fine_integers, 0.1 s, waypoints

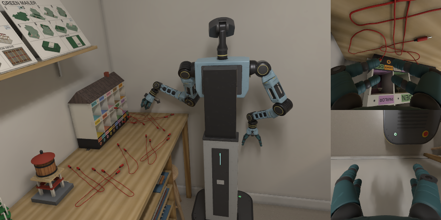R 265 -200 658, 0 0 -100, 0 100 0, 112, tips 19 -66 131, 19 66 131, -19 66 131, -19 -66 131. L 232 642 938, -25 59 -77, -91 -41 -1, 20, tips 19 18 109, 19 -18 110, -19 -19 109, -19 19 109. Base. Camera -1611 -127 1681, 89 28 -36, 27 -96 -8
26487,-19958,65816,2,-31400,26,11170,1857,-6587,13115,1857,6572,13121,-1857,6572,13120,-1857,-6572,13120,23167,64178,93758,-22212,14317,7933,2049,1853,1828,10901,1857,-1841,10954,-1857,-1860,10904,-1857,1852,10917,0,0,0

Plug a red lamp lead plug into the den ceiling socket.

26546,-19952,65791,1,-31399,27,11170,1857,-6583,13117,1857,6567,13123,-1857,6567,13123,-1857,-6567,13123,20981,61463,94749,-25266,12276,7098,2054,1853,1831,10895,1857,-1849,10945,-1857,-1870,10895,-1857,1807,10901,-56,8,1
